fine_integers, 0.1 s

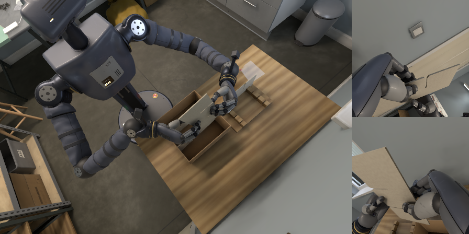R 571 95 341, 18 95 -25, 98 -16 9, 7, tips 15 35 125, 21 57 126, 4 57 126, -13 57 122, -28 59 109. L 584 170 369, -14 -96 24, -99 12 -10, 0, tips 15 -38 124, 21 -52 126, 4 -53 125, -12 -52 121, -28 -50 109. Base. Camera 716 -26 924, -34 14 -93, 69 71 -14
57112,9527,34086,-14985,-13681,-12615,677,1526,3515,12456,2099,5669,12574,409,5716,12560,-1251,5664,12198,-2791,5854,10945,58414,16976,36890,8914,-11437,12829,0,1459,-3763,12392,2081,-5196,12576,442,-5261,12495,-1247,-5164,12125,-2783,-5023,10894,0,0,0

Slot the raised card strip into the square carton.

57112,9523,34091,-14984,-13682,-12616,0,1525,3982,12471,2098,5069,12574,409,5116,12560,-1251,5064,12198,-2791,5254,10945,58412,16970,36892,8915,-11436,12829,0,1407,-4370,12194,2025,-4774,12447,441,-5300,12466,-1239,-5072,12101,-2772,-5022,10884,17,0,3
